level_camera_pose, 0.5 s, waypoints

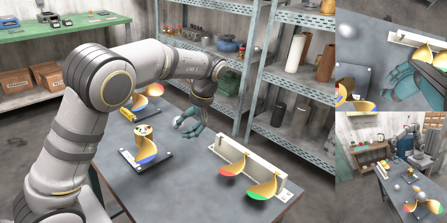R 37 435 587, -73 68 1, 68 73 4, 22, tips 13 22 105, 17 57 105, 4 57 105. Base. Camera 589, 0 53 85, 100 1 0
R509609397427568501568573504022t500500500i500500500m500500500 B500500500

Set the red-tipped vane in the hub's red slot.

R549611381450573546565567464021
